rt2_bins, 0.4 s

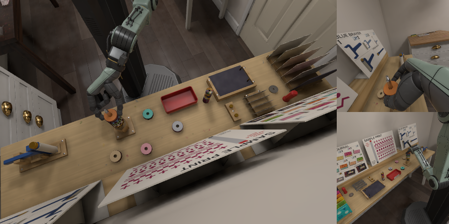R 79 -496 176, 33 -66 -68, -90 -45 -1, 29, tips 20 23 149, 20 87 150, 8 54 76, -14 52 67. Base. Camera 359 -653 740, -12 34 -93, 97 22 -4

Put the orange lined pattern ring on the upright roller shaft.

0 128 128 128 128 128 128 175 127 119 129 127 138 129 128 128 128 128 128 129 128 128 128
